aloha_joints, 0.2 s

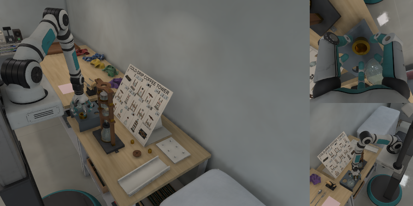R joints -47 59 110 -1 11 -42, 359 325 139, 0 0 -100, 0 100 0, 77, tips 0 -47 147, 44 -14 146, 27 38 146, -28 37 147, -44 -14 146. Torso joints 882. Base. Camera 20 -925 1012, 52 66 -54, 81 -59 6
[-0.827, 1.021, 1.923, -0.009, 0.193, -0.734, 0.49, 0.000, -0.047, 0.147, 0.044, -0.014, 0.146, 0.027, 0.038, 0.146, -0.028, 0.037, 0.147, -0.044, -0.014, 0.146, 0.882, 0.000, 0.000, 0.000]

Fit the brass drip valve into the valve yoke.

[-0.826, 1.035, 1.914, -0.009, 0.189, -0.735, 0.43, 0.000, -0.041, 0.147, 0.040, -0.013, 0.146, 0.024, 0.034, 0.146, -0.025, 0.033, 0.147, -0.040, -0.013, 0.146, 0.882, 0.000, 0.000, 0.000]
